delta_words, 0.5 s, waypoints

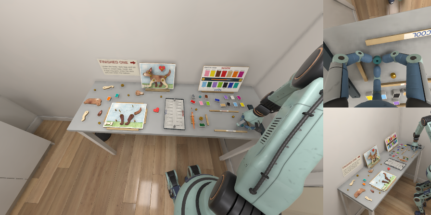R 530 660 328, 0 100 0, -73 0 68, 26, tips 0 -21 132, 18 11 132, -18 10 132. Base. Camera 665, 0 81 58, 100 0 0

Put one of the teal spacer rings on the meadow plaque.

R right 0 close 14t500507500i493496500m507497500
